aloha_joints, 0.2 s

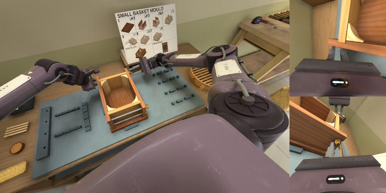R joints 69 60 -103 65 8 61 -150, 605 -280 129, 33 91 -26, 79 -11 60, 23. L joints 85 15 -96 71 -49 -11 -143, 652 -48 131, 43 -35 -83, -85 16 -50, 16. Torso joints 739. Base. Head -35 56. Camera 115 -43 638, 46 -32 -83, -57 -82 0
[1.488, 0.266, -1.676, 1.242, -0.852, -0.193, -2.488, 0.15, 1.198, 1.042, -1.802, 1.126, 0.133, 1.062, -2.622, 0.21, 0.739, 0.000, 0.000, 0.000, -0.608, 0.975]

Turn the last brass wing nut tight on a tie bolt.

[1.488, 0.266, -1.676, 1.242, -0.852, -0.193, -2.488, 0.00, 1.145, 1.041, -1.694, 1.120, 0.005, 1.065, -2.326, 0.21, 0.739, 0.000, 0.000, 0.000, -0.605, 0.975]
